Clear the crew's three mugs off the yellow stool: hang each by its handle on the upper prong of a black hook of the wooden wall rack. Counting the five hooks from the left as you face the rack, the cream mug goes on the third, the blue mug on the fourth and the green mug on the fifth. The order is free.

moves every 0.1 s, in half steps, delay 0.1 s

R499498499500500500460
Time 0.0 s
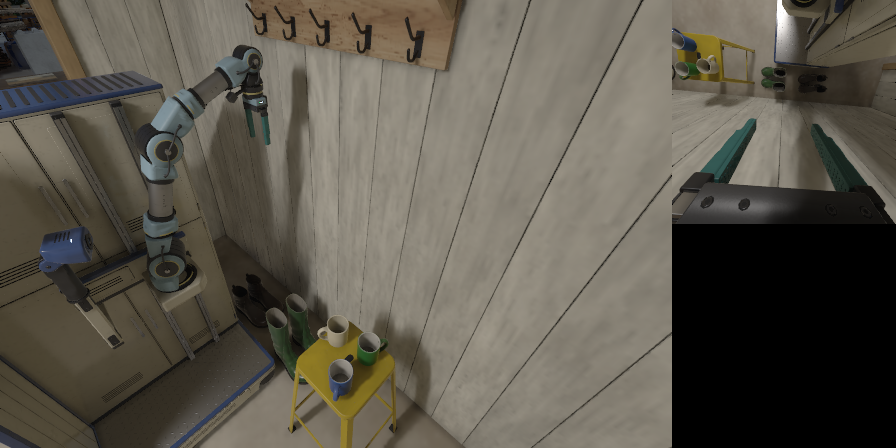C539 R435611504500600500429500571080e376592452

R505504493500498500460
R511514485500498500460
R523532469500494500461
R535548452500492500500
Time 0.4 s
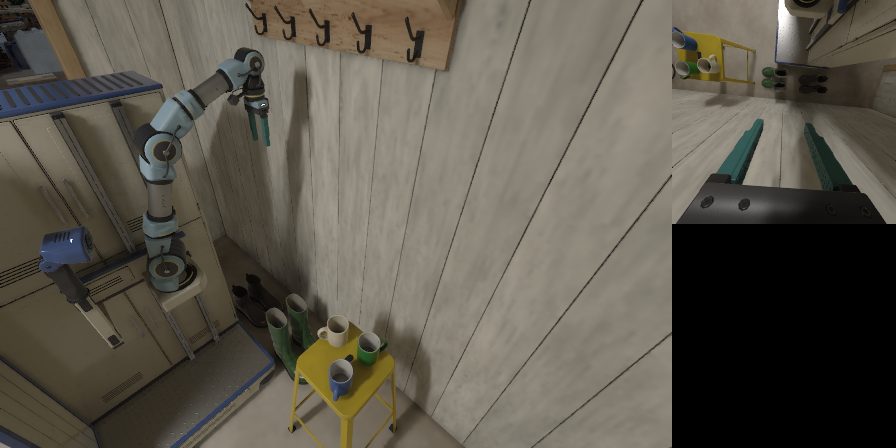C539 R437614502500600500428500570055e376592451

R546562437500490500500
R551566433500488500500
R552568432500486500500
R552570432501486499500
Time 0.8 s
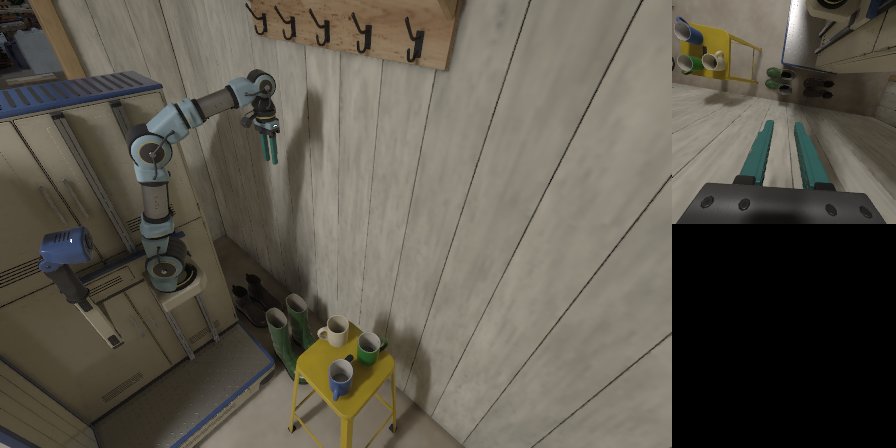C539 R447627489500600500423500563030e372590446

R552570429501488499500
R552570429499488499500
R552570432499488499500
R552570432500488500500
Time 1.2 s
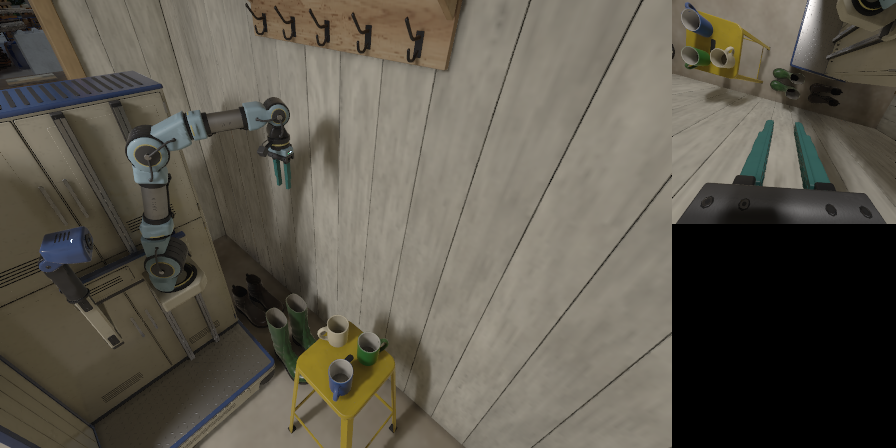C539 R458643474500600500417500555030e373590443

R552570432500488500500
R554570431499488499500
R554570431499486499500
R552570432500486500500
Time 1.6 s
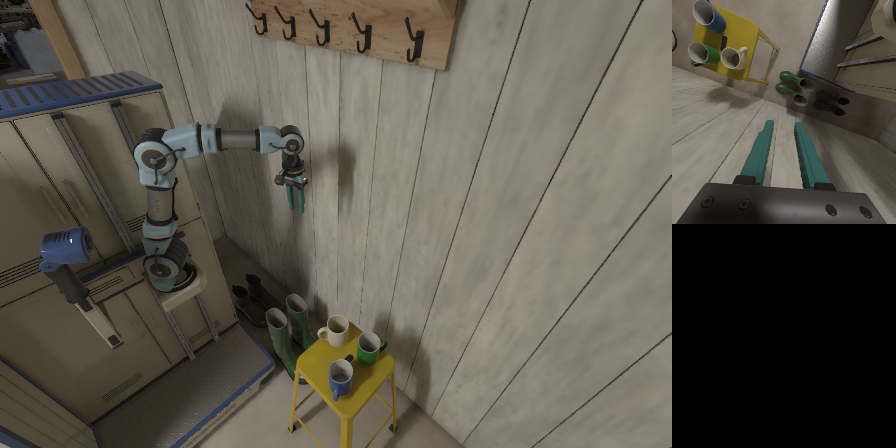C539 R469658459500600500412500547030e380592442

R552570432501488499500
R551568431501488499500
R551568431499488499500
R552570432499488499500
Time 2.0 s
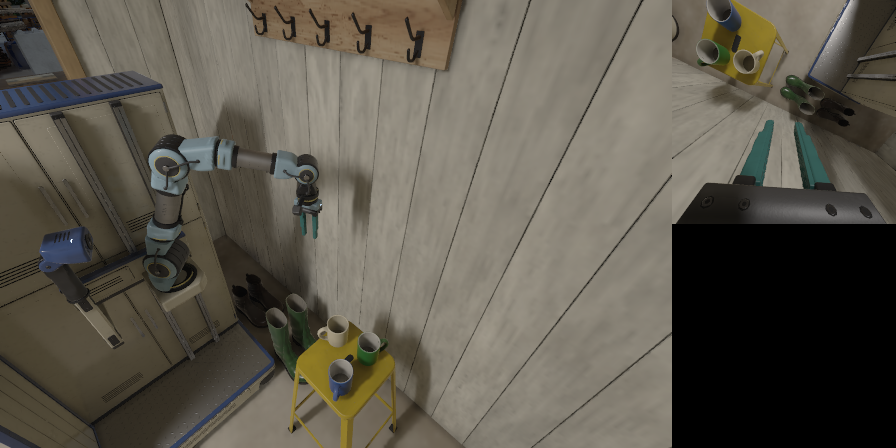C539 R481673444500600501408499539030e390595439

R553570434499488499500
R552570432500488500500
R552568432500488500500
R554570431500488497500
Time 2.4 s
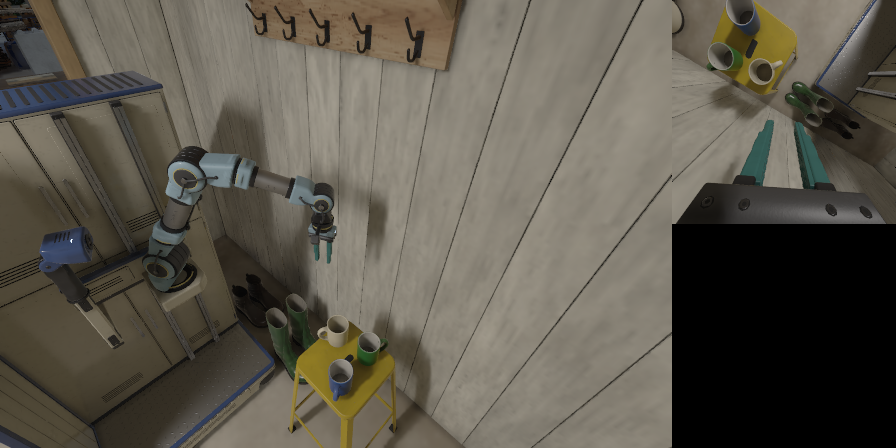C539 R492689430499600500405499530030e403601434

R552570432500486497500
R551570431500486500500
R551570433500488500500
R549570435499488499500
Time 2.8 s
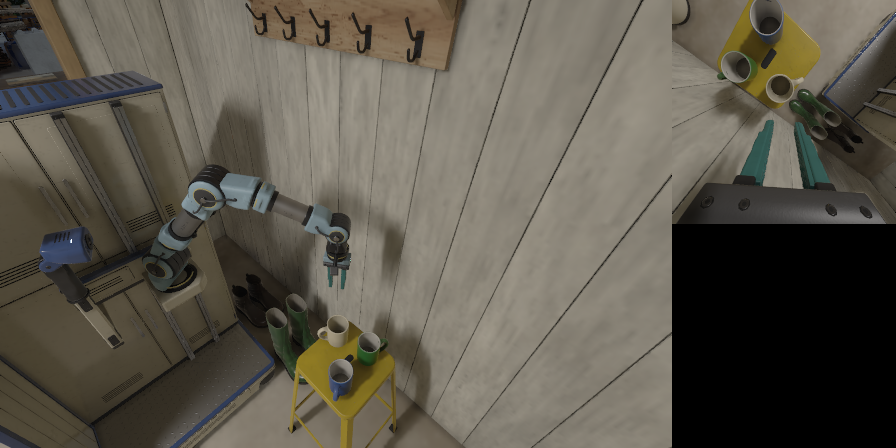C539 R503704415499600501402499520030e417611426

R546568437499488499500
R544570442499488499500
R541570447500488497500
R538570450501490499500
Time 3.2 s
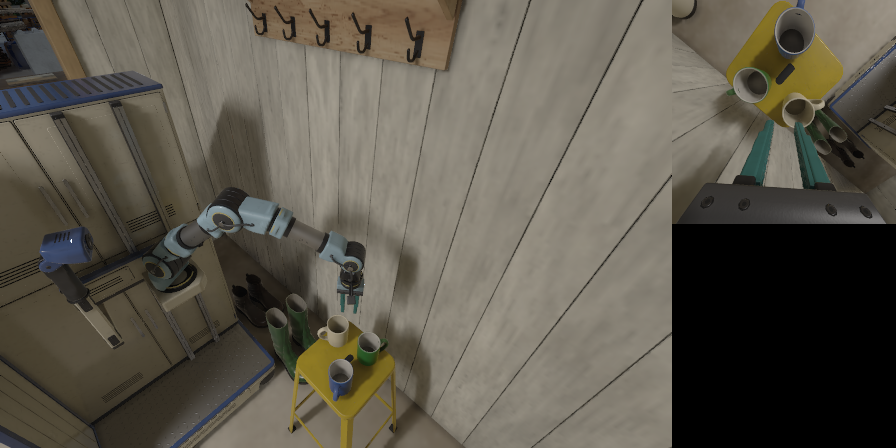C539 R513720402499600500401499511030e429624419

R535568452500492500500
R535566455499492499500
R529552463
R518534476
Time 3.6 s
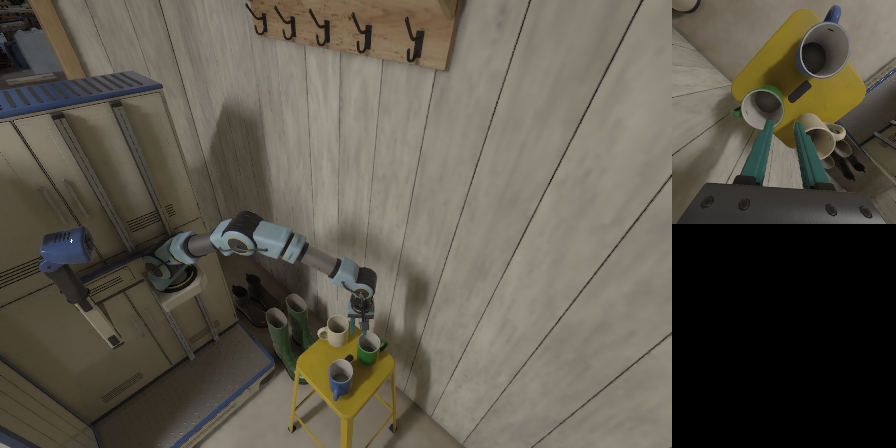C539 R521735392500600500400500505030e438639412

R509516486
hold
R500498500500498500500
hold
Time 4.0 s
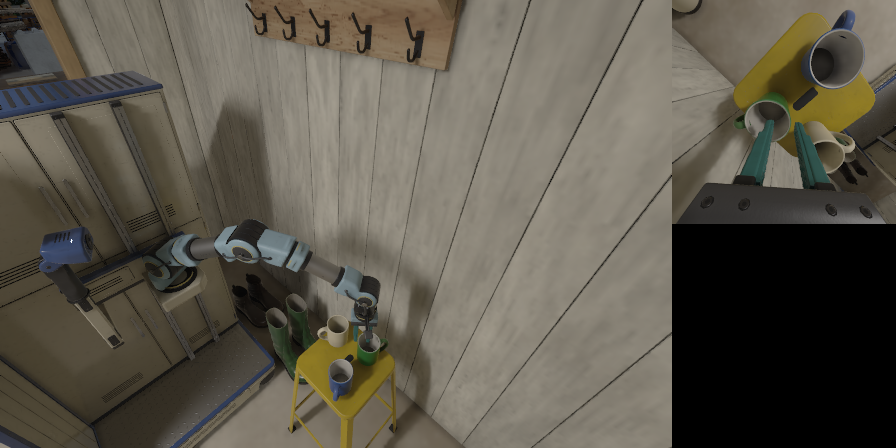C539 R523738389500600500400500505030e440645410

hold
R494504502
R488514505500498500500
R485530508500494500500
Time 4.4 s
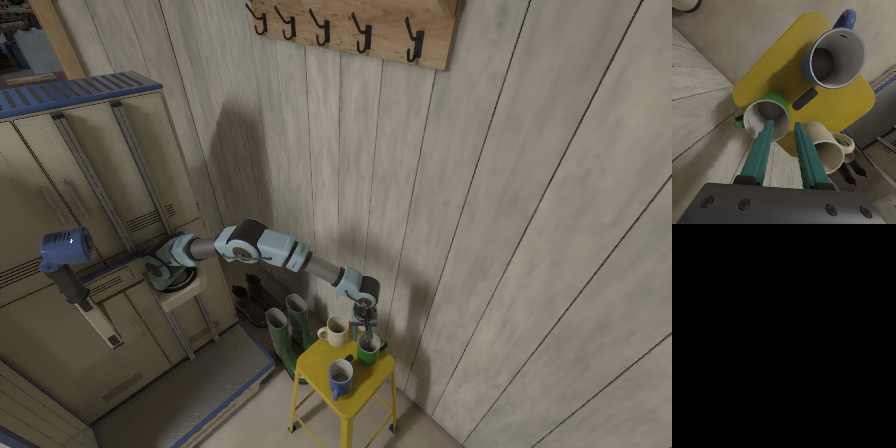C539 R522739390500600500400500504030e440645410

R490544506499494499500
R493552504499496499500
R496552501
R497542500
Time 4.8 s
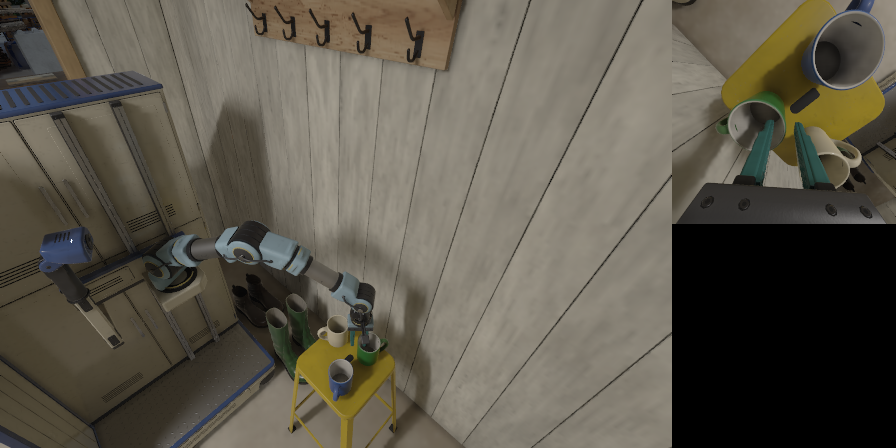C539 R521749391500600500400500500030e441646410

R500528500
R500514500
hold
hold
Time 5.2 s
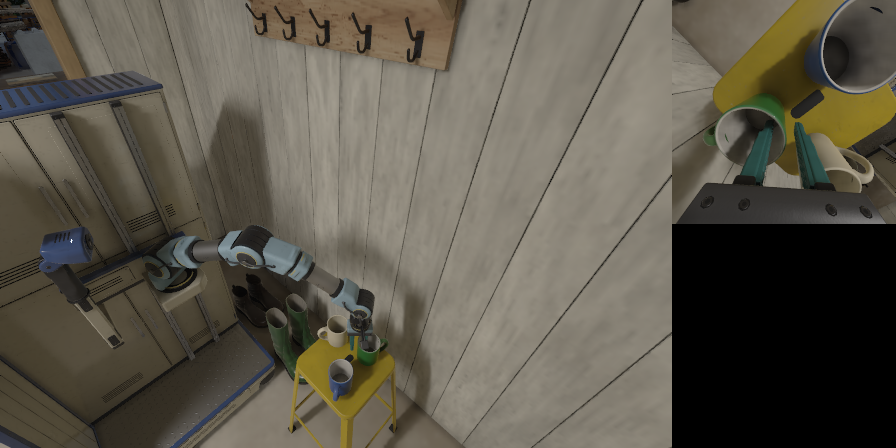C539 R521755391500600500400500500030e443649409

R499496501500500500470
hold
hold
R499498499
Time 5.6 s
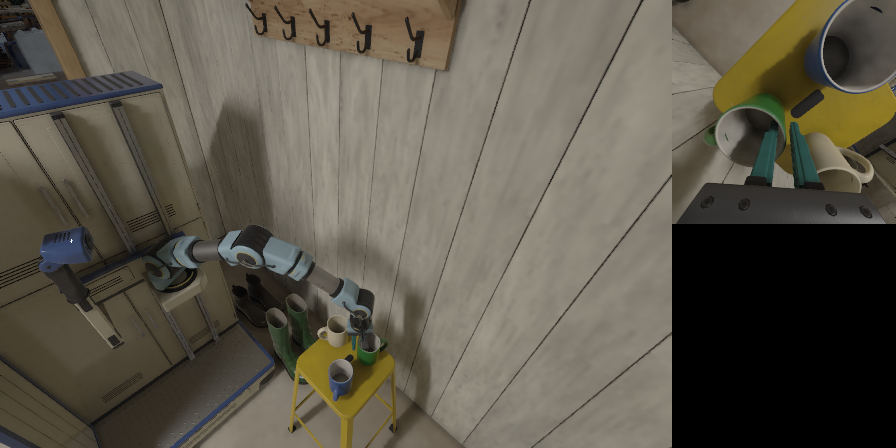C539 R521755391500600500400500500012e443649409

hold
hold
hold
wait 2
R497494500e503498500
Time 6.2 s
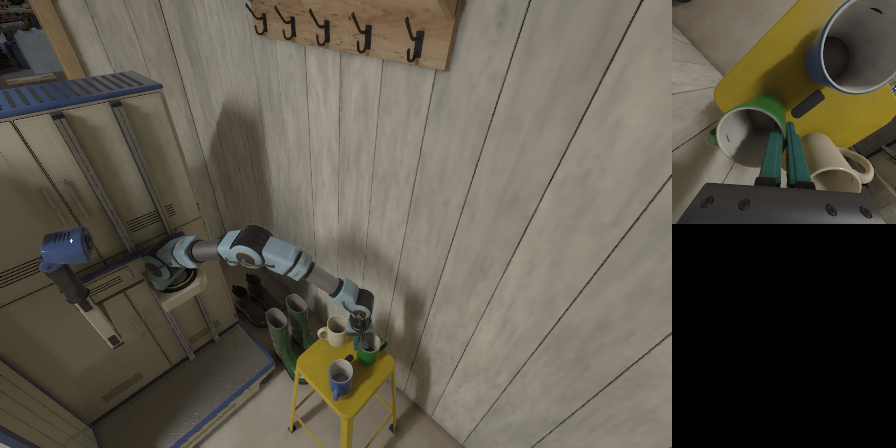C539 R521755391501600500400501500005e442649409

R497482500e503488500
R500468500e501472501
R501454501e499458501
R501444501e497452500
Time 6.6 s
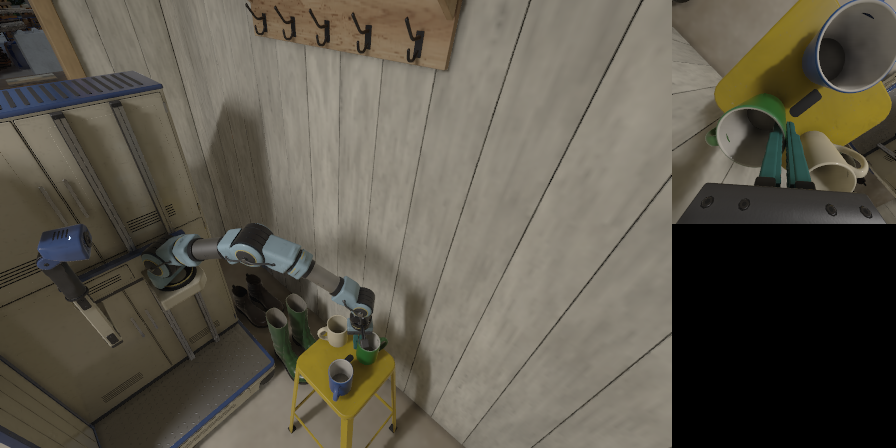C539 R520752391499600500400499500005e443646409

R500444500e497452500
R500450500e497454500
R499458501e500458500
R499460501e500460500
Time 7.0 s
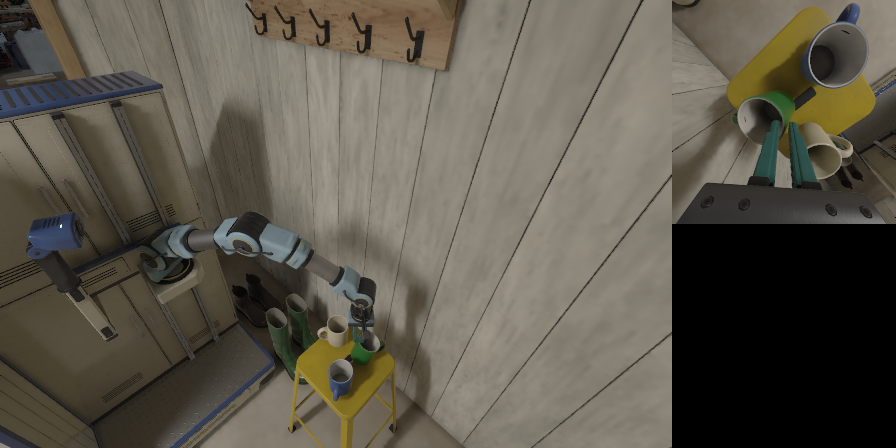C539 R521741391500600500400500500013e442636409

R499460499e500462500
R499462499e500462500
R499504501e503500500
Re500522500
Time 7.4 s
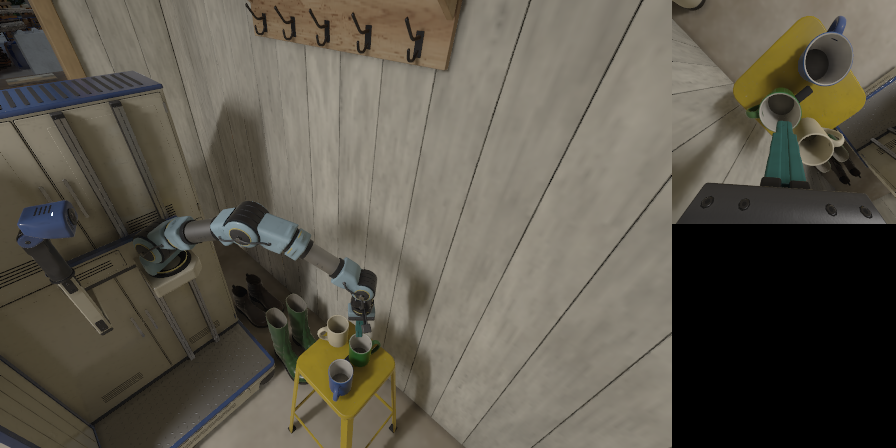C539 R521732391500600500400500500000e442628409

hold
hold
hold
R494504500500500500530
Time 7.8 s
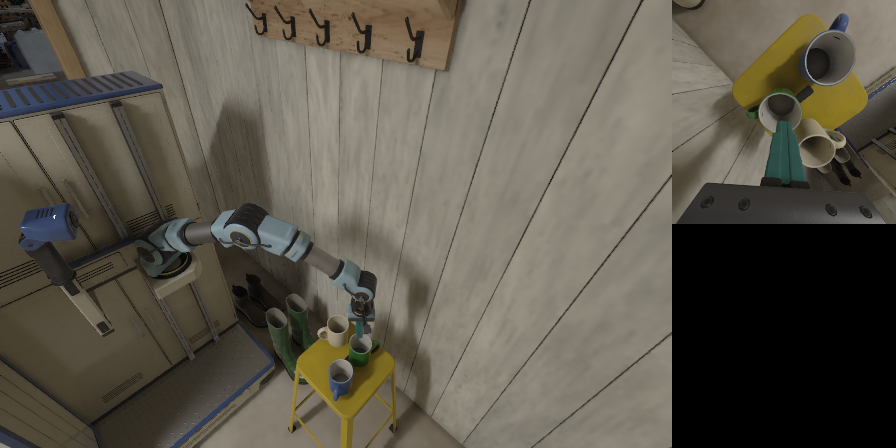C539 R521735391500600500400500500000e442630409

R489508499
R482512498500502500500
R478514496
R476516497500502500500
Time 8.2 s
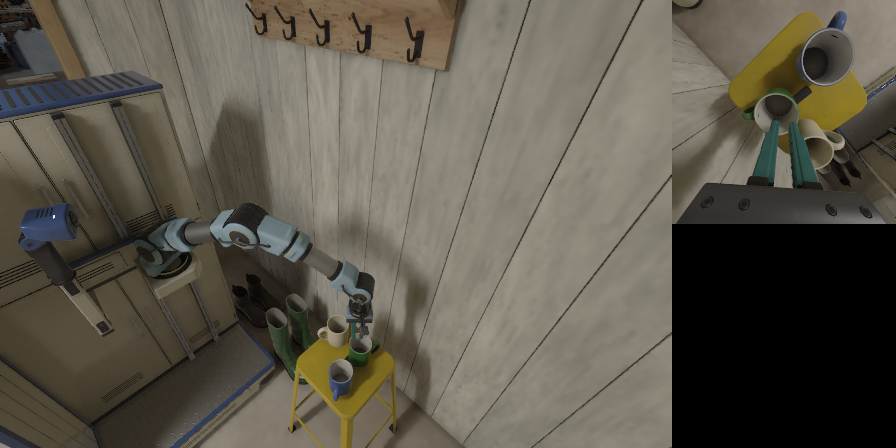C539 R519737391500600500400500501018e442630409

R477518499500504500500
R480528499
R485542498500502500500
R492554500500502500500
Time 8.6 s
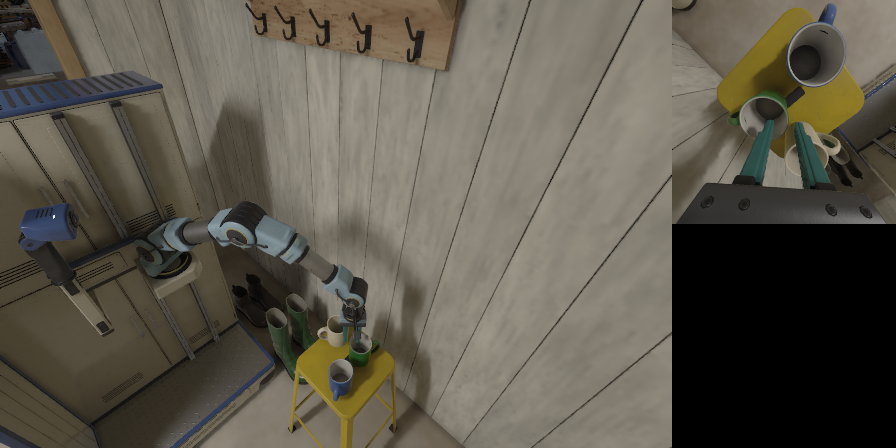C539 R514742390500600500400500503030e441629408

R497556500
R500544500
R500526500
R499510501
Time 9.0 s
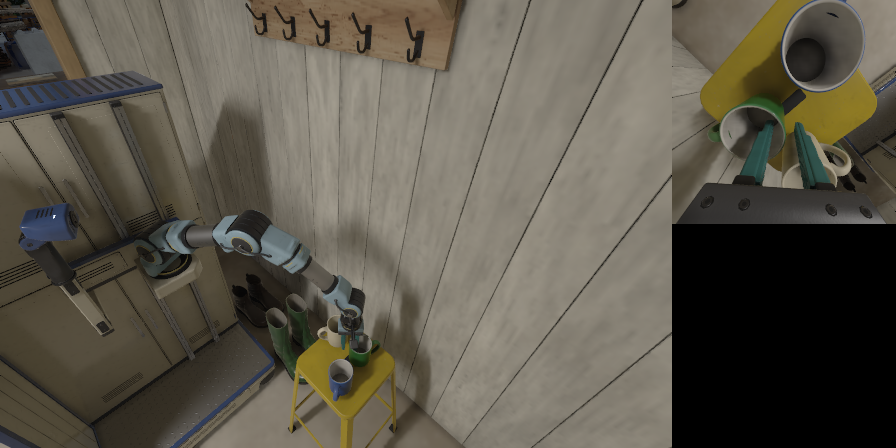C539 R513753390500600500400500504030e443635407

R499502501
hold
R499498501500500500470
hold
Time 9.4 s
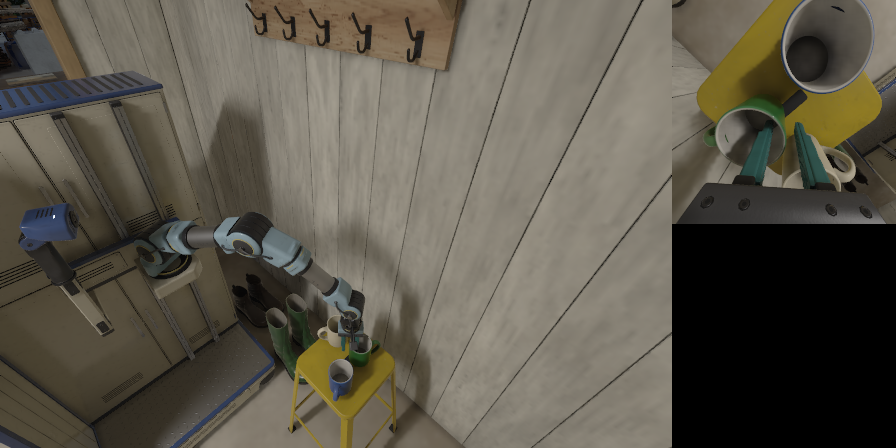C539 R513755390500600500400500504030e444636407

hold
hold
hold
hold
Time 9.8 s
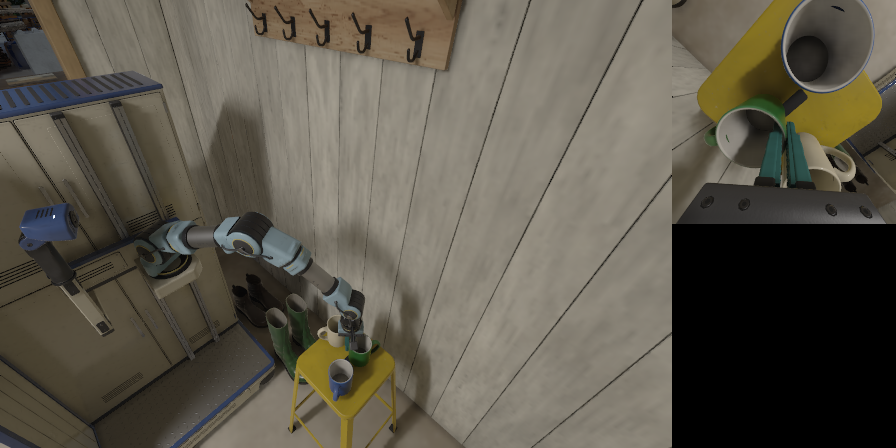C539 R513754390500600500400500504005e444636407

hold
hold
R497496500
R497486500e503492500
R499470499e503476500
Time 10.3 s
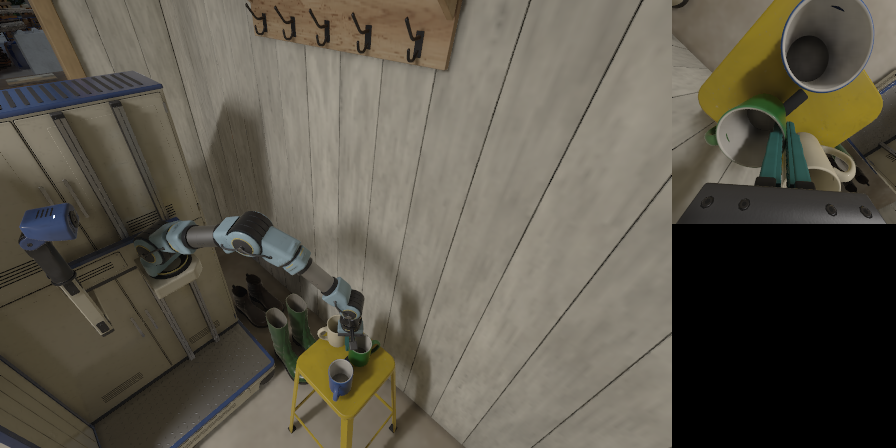C539 R513755390501600500400501504005e443635407

R501452499e500458500
R500442500e497448500
R501442501e497448500
R500448500e497452500
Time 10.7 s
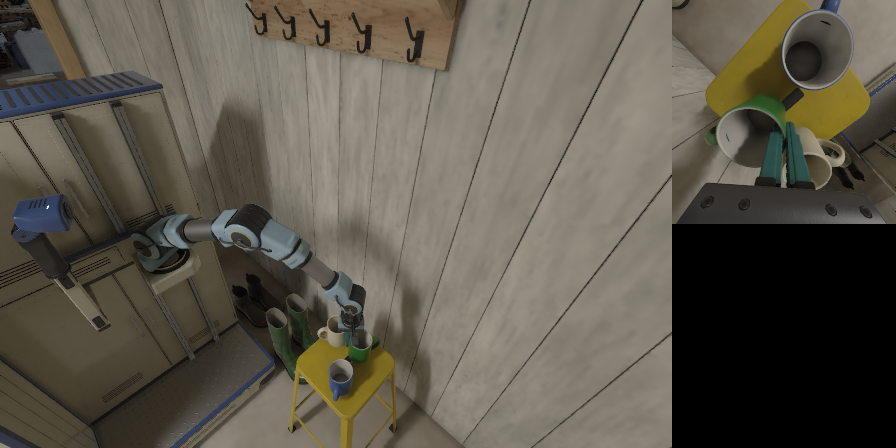C539 R513746390499600500400499504005e443628407

R500456500e500458500
R500456500e500458500
R500456500e500456500
R499454501e499454499
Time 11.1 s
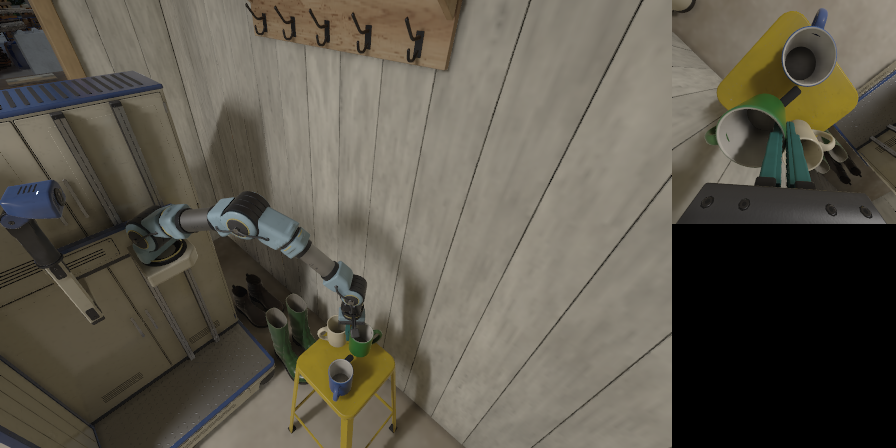C539 R513737390499600500400499504005e443619407

R499452501e499454499
R500454500e500456500
R499462499e501460499
R499476501e501472499
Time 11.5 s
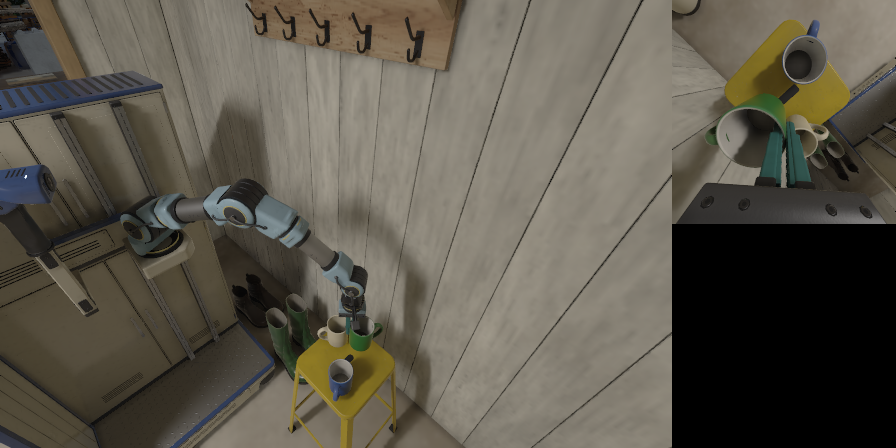C539 R513727390500600500400500504005e443609407

Re501490499
hold
hold
hold
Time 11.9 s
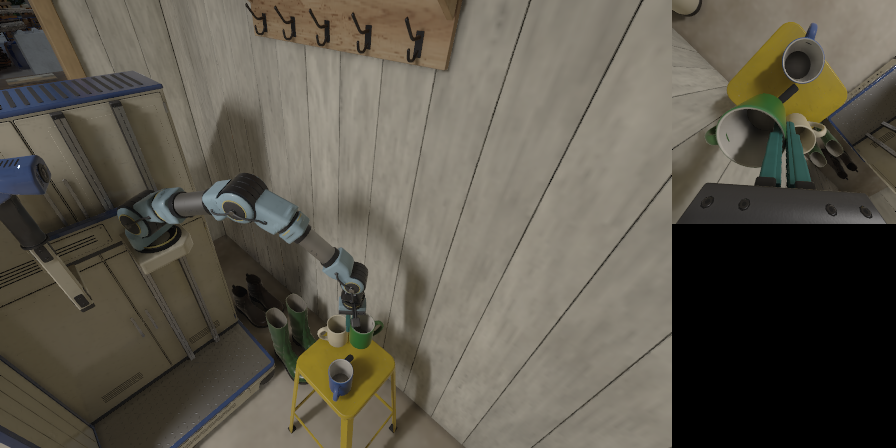C539 R513725390499600500400499504005e444606407

R499494499
R500488500
R500474503
R498452507500498497500
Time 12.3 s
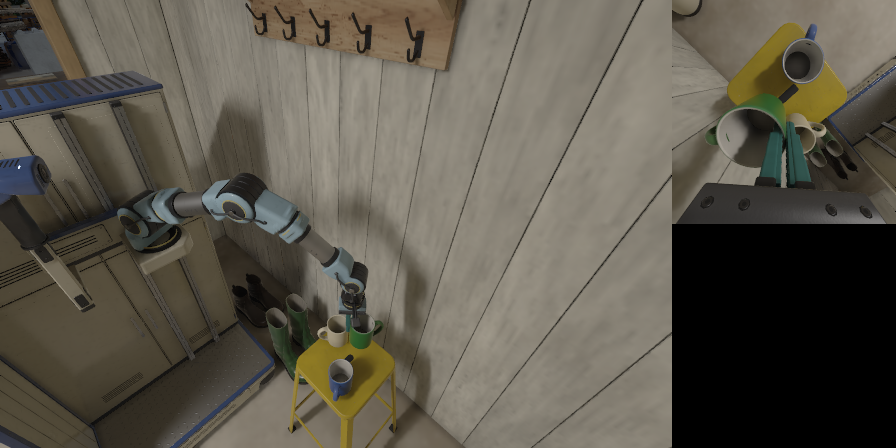C539 R513724390499600500400500504005e444606407

R499424511500496497500
R501402513501494499500
R501390516500494500500
R499386517500494500500
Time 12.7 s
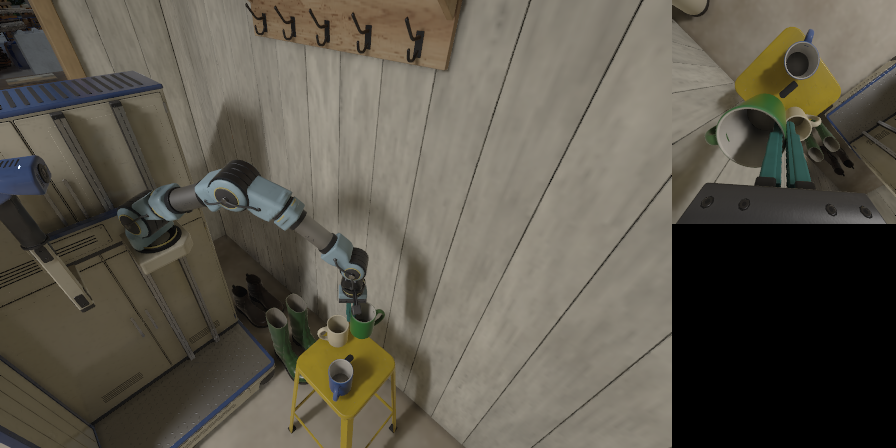C539 R513710392500600500400500501005e440597408

R502384520500492500500
R502386517500492500500
R500386518500494500500
R499386517501494499500
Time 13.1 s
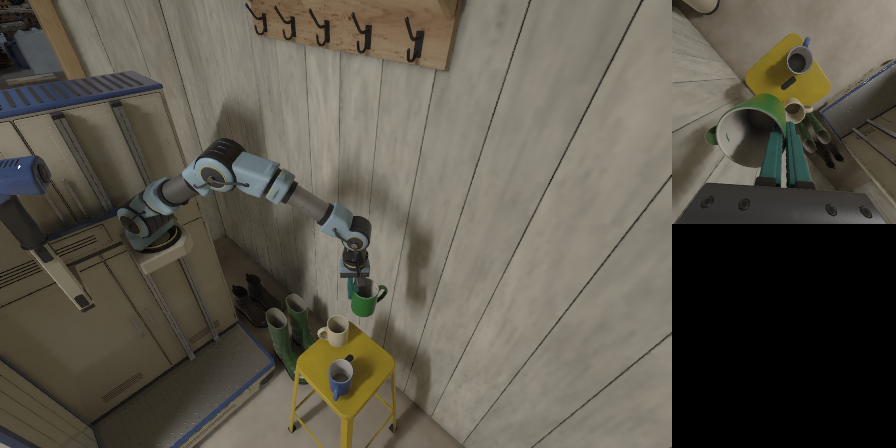C539 R514687396500600500400500496005e433585412

R500386518501492499500
R501388516499494496500
R503388516498494491500
R505386514497494484500
